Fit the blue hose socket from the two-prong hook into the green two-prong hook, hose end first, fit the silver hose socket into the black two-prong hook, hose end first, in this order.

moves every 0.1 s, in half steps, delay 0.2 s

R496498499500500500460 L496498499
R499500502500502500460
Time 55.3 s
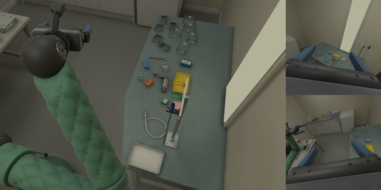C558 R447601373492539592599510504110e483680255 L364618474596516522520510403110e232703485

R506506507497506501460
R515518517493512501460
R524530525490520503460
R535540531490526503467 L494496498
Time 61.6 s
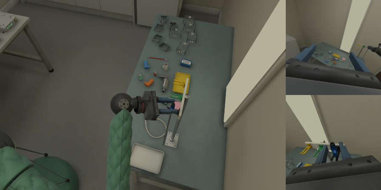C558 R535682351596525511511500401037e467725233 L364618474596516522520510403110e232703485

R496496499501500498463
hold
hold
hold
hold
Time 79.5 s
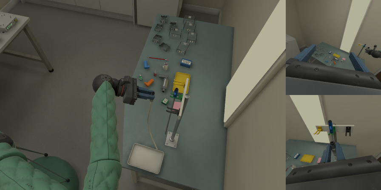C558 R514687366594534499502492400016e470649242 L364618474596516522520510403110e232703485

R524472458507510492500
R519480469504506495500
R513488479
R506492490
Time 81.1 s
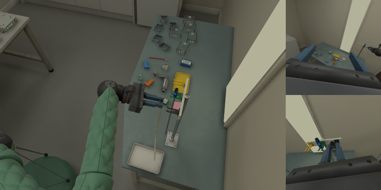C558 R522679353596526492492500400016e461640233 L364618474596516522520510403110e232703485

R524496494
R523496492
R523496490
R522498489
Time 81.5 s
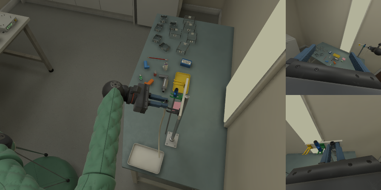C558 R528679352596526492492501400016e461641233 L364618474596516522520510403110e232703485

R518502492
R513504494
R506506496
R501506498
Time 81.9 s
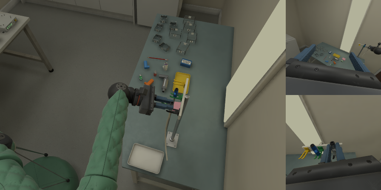C558 R533680351596526492492501400016e460640232 L364618474596516522520510403110e232703485

R496504499
hold
hold
R496498499500500500534
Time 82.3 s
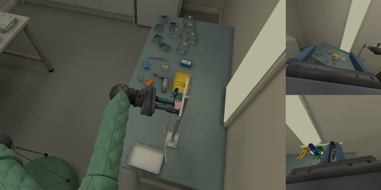C558 R534682351596525492492501400016e460641232 L364618474596516522520510403110e232703485

hold
hold
hold
hold
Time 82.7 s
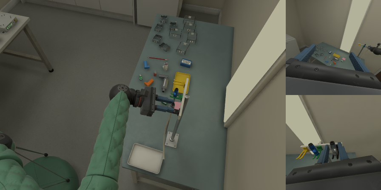C558 R534682351596525492492500400040e460641232 L364618474596516522520510403110e232703485

hold
hold
R492496499
R487494499
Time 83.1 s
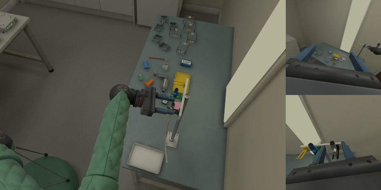C558 R534682351596525492492500400050e460641232 L364618474596516522520510403110e232703485

R476492501e508502512
R464490503
R448486505
R437482507
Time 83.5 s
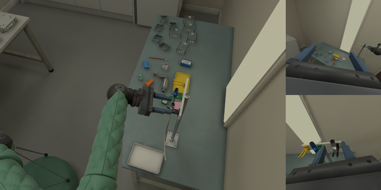C558 R530682351596525492492500400050e460640232 L364618474596516522520510403110e232703485

R428482508
R426482507
R432484507
R439486506e518508520
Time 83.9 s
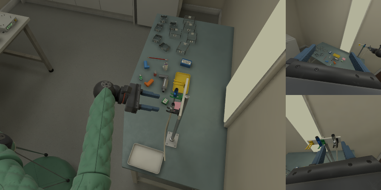C558 R515678353596525492492501400050e460640233 L364618474596516522520510403110e232703485

R455490504e511496520
R471490501e507488520
R485494500e508496516
R494496500
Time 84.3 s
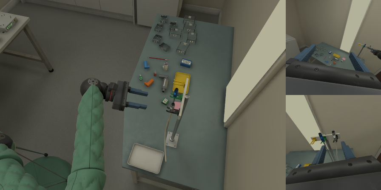C558 R505677354596525492492500400050e460638234 L364618474596516522520510403110e232703485

hold
hold
hold
hold
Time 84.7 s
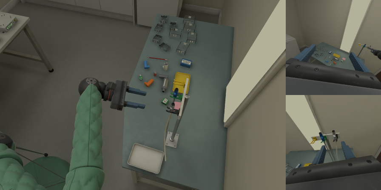C558 R505677354596525492492500400050e460638235 L364618474596516522520510403110e232703485

hold
hold
hold
hold
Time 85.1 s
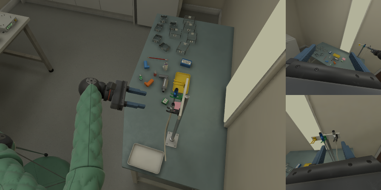C558 R505677354596525492492500400050e460638235 L364618474596516522520510403110e232703485

hold
hold
hold
hold
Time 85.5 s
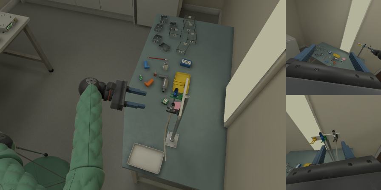C558 R505677354596525492492500400050e460638235 L364618474596516522520510403110e232703485

done
